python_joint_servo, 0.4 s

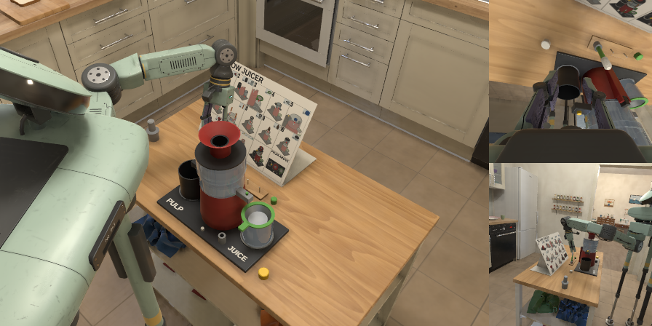R joints -23 107 91 84 59 105 133, 679 -171 185, -33 9 -94, -29 -96 0, 44. Torso joints 617. Base. Camera -383 -478 1100, 71 14 -70, 19 -98 -1
arm.servo_j([-0.405, 1.863, 1.581, 1.472, 1.024, 1.833, 2.328])
arm.gripper.move(0.044)
torso.move(0.617)
base.move(0.000, 0.000, 0.000)

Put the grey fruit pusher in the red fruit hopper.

arm.servo_j([-0.404, 1.864, 1.581, 1.473, 1.023, 1.834, 2.327])
base.move(0.035, 0.078, 0.001)
